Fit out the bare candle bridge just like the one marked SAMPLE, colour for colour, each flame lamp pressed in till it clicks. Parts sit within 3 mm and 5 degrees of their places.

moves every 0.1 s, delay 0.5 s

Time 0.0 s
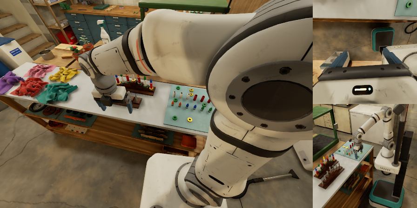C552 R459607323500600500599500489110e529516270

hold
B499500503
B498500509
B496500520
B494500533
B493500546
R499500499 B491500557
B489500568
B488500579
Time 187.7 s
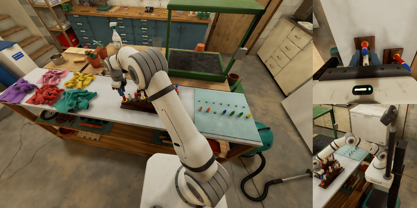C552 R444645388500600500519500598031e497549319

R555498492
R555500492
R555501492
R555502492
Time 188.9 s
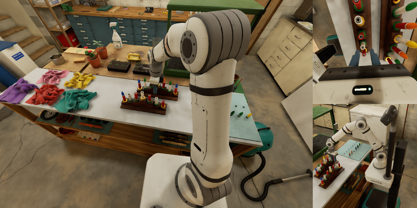C552 R507635379499600500519500598031e531525303

R554506492
R554507493
R555508493
R555508492500500499500
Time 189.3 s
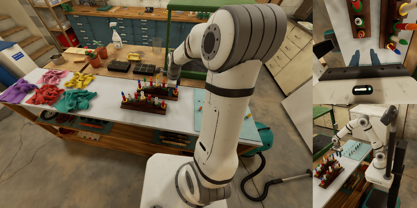C552 R530637376499600500518500598031e540523301

R554508492
R554509492
R554509493
R555509493
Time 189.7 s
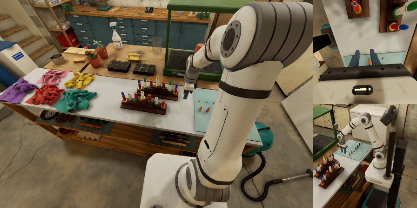C552 R554640373499600500518500598031e548523300

R554510493
R554510493
R554511493
R554512493
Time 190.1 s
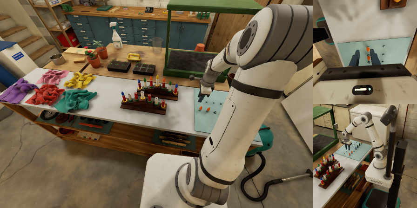C552 R577644369499600500518500598031e558525302

R554513493
R553514493
R549515493
R543516494
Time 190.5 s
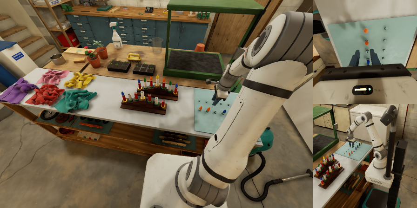C552 R601648366499600500518500598031e569529304

R530515496
R517513498
R507507499
hold
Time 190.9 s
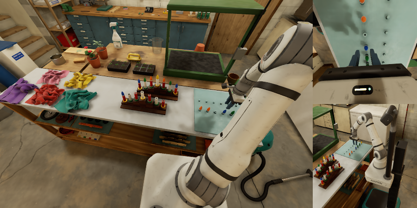C552 R623654363499600500518500598031e582535307

hold
hold
hold
hold
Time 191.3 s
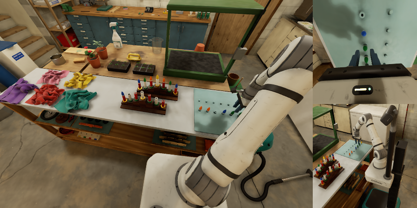C552 R635660361499600500518500598031e588540309

hold
R500505500
R500511500
R500514500
R500514500
R500514500
R500514500
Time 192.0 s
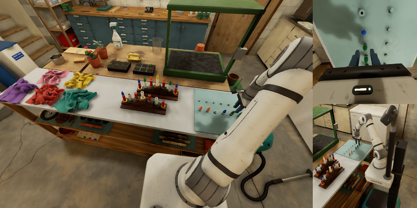C552 R635660361500600500518500598031e588540309

R500513500
R500511500
hold
R500502500
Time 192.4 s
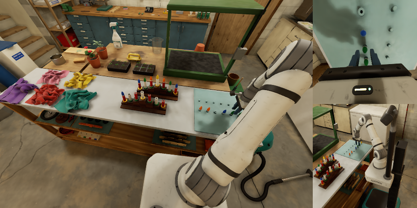C552 R635666361500600500518500598031e590543312

hold
R500500500500500500468
hold
hold
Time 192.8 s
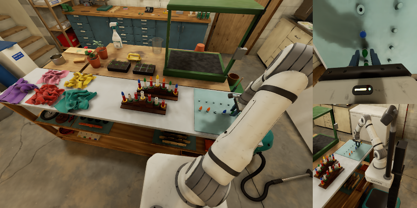C552 R635671361500600500518500598031e592545313

hold
hold
hold
hold
hold
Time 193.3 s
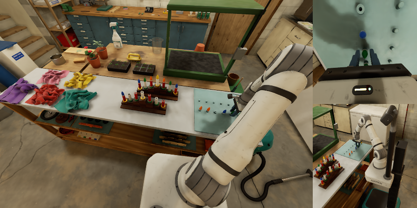C552 R635671361500600500518500598021e592546313

R500491499
R498480500
R491467501
R480460502
R467461504
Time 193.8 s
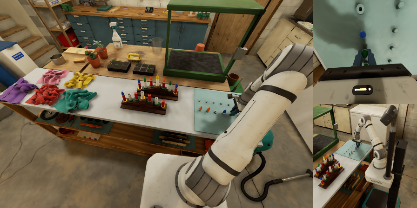C552 R635671361500600500518500598015e592546313

R457466506
R452473507
R449477507
R447481507
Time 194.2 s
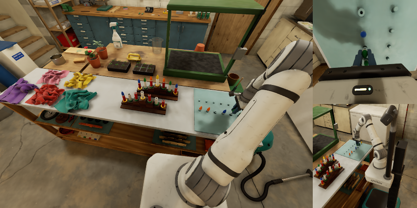C552 R632661361500600500519500598015e585538309

R446483507
R446485508
R446486508
R445488507
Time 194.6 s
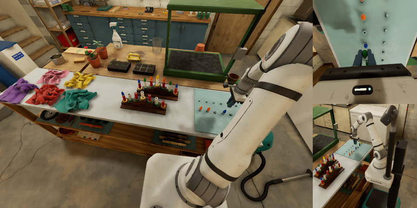C552 R614648364501600500518500598015e572529304

R445489507
R445490508
R445491509
R444491508
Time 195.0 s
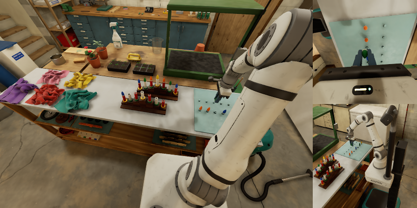C552 R591641367501600500518500598015e560524299

R444492508
R445493508
R445493509
R444494508
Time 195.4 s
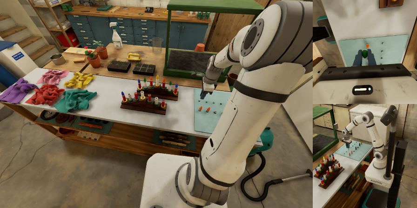C552 R567636370501600500518500598015e550522297

R444494508
R444495508
R444496509
R444497508
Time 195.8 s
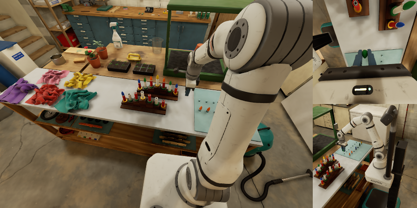C552 R544633374501600500518500598015e542522297

R444497508
R444497508
R444499508
R444500508
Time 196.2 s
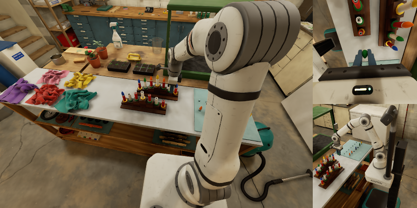C552 R520630377501600500519500598015e534523299

R444501508
R444503508
R445506508
R449511508
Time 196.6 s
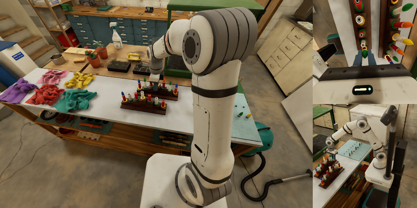C552 R496629380501600500518500598015e524527304

R457515506
R472517504
R487516502
R496509501
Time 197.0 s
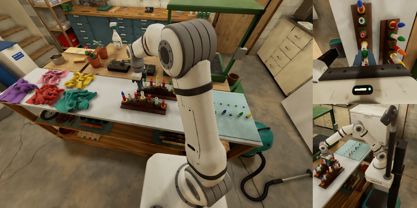C552 R471630384500600500519500598015e512535311

hold
R500500499
R501500499
hold
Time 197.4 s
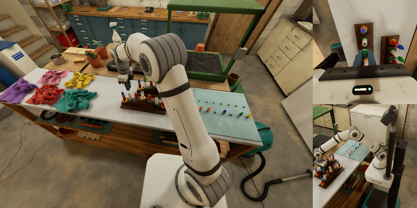C552 R456636386500600500519500598015e504542315

hold
hold
R500508500
R500517500
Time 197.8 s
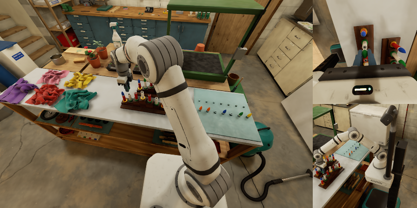C552 R455638386500600500519500598015e504542316

R500518500
R500513500
R500509499
R500508499
R500510500
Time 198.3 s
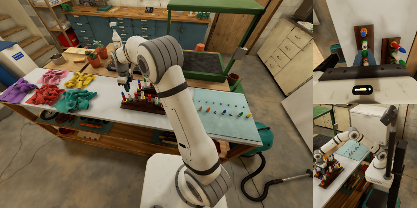C552 R455640386500600500518500598015e503543317

R500511500
R500510500
hold
R501502500
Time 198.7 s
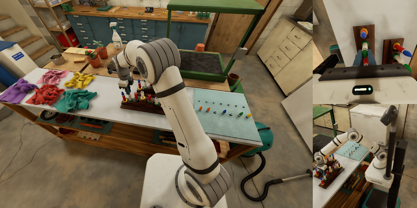C552 R455645386500600500518500598015e502544318

R501499500
hold
hold
hold
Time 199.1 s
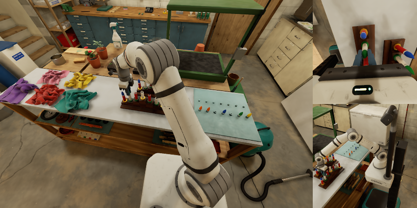C552 R455647386500600500518500598015e502545318

hold
hold
R500499500500500500516
hold
hold
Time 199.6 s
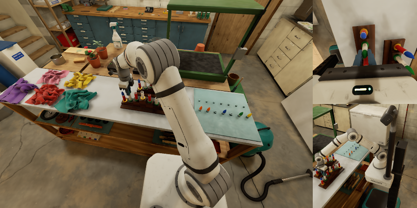C552 R455647386500600500518500598015e502545318

hold
hold
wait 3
R500488500
R502476500
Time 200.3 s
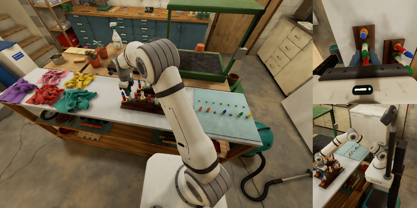C552 R455647386500600500518500598031e502545318

R511466498
R523465497
R539476495
R552492494
R557502494
R557506493
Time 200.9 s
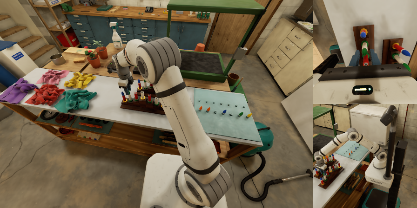C552 R456640386500600500518500598031e505541315

R556507493
R556508493
R556510494
R556511493
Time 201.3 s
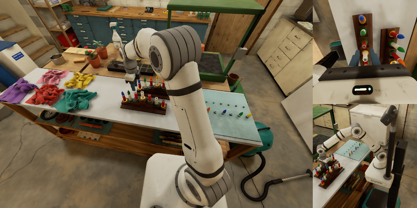C552 R474632384499600500519500598031e516532310

R556512493
R556512493
R556513494
R555513494
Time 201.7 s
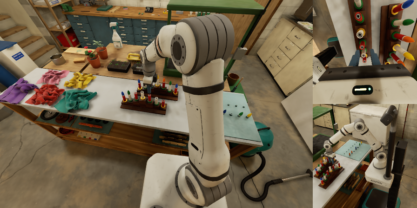C552 R498636381499600500518500598031e527528306

R555514494
R555514494
R555515493
R555515493
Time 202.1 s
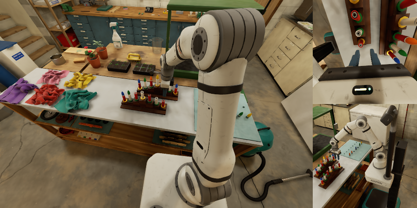C552 R522641378499600500518500598031e536526305

R555516493
R554517494
R551518495
R546517495
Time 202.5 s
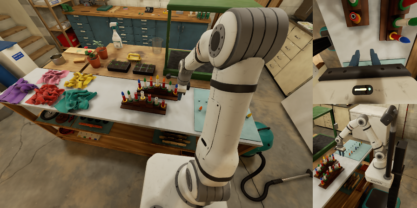C552 R546647375499600500518500598031e546526306

R533514496
R520511498
R508507499
R503502500
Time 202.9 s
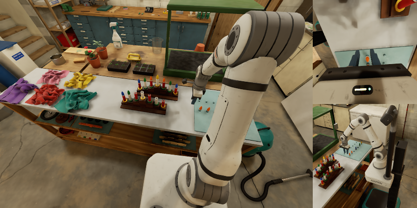C552 R569654372499600500518501598031e556529310

hold
hold
hold
hold
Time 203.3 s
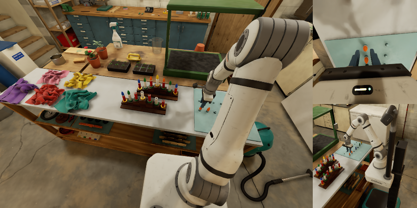C552 R582660371499600500518500598031e562532313

hold
R500505500
R500511500
R500514500
R500514500
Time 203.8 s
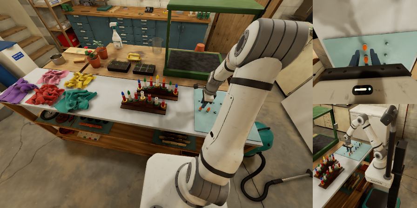C552 R582660371500600500518500598031e562532313

R500513500
R500513500
R500513500
R500511499
R500507499
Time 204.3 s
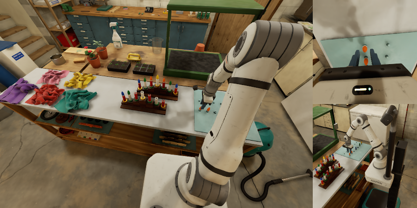C552 R582665371500600500518500598031e563534316

R500502500
hold
R500499500500500500468
hold
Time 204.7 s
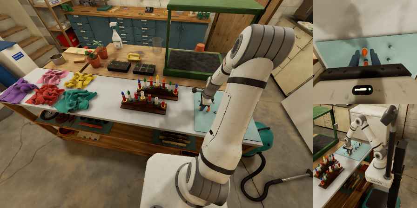C552 R582670371500600500518500598031e564537319

hold
hold
hold
hold
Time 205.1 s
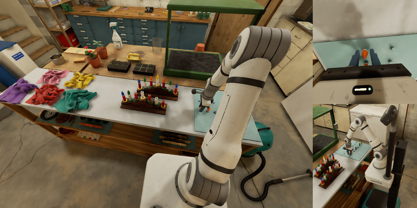C552 R582672371500600500518500598031e564537320

hold
hold
R500490500
R497480500
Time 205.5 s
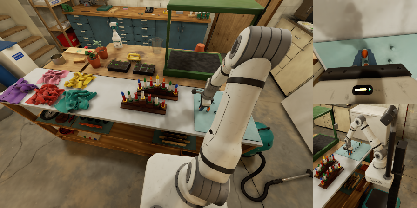C552 R582671371500600500518500598015e564537320

R481474502
R464474503
R453475505
R448477506500500500500
R447479506
R446481506
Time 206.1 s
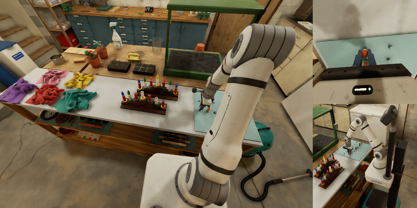C552 R581666371500600500518500598015e561534316

R446481506
R446481506
R445481506
R445481506
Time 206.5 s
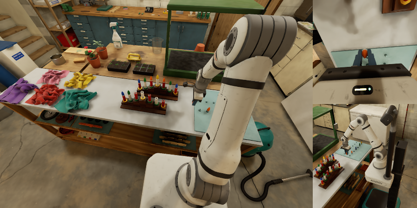C552 R560656374501600500518500598015e549528310

R446481506
R446482506
R445483506
R445483506
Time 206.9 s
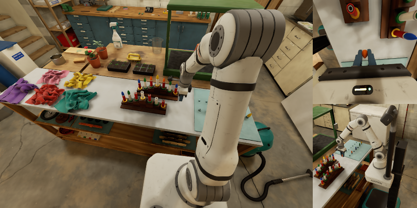C552 R537647376501600500518500598015e539526306

R446482506
R446482506
R445484506
R445487506
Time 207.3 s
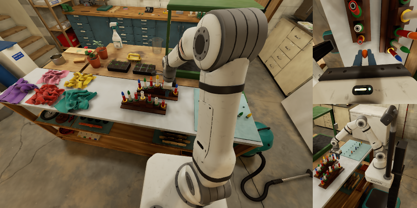C552 R514639379501600500518500598015e530527305

R447492506
R453499505
R469508504
R486513502
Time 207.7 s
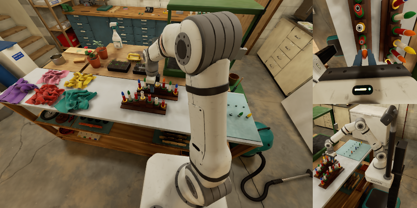C552 R490632381500600500519500598015e521529306

R496509500
R499503500
hold
hold
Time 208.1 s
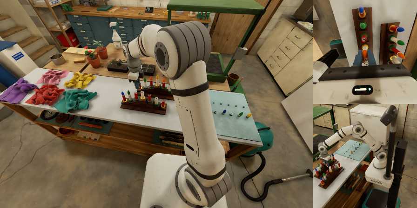C552 R469630383501600500519500598015e512534310

hold
hold
hold
R501508500
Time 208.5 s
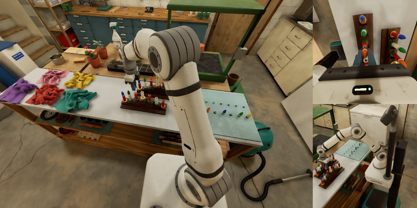C552 R467633384500600500519500598015e511535311

R501516500
R500518500
R500513500
R500510499
R500508500
R500510500
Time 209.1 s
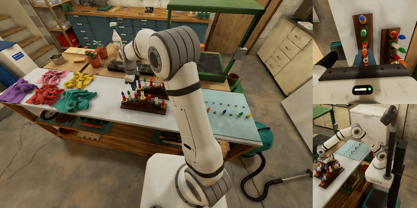C552 R467635384500600500519500598015e510536312

R500511500
hold
hold
R500502500
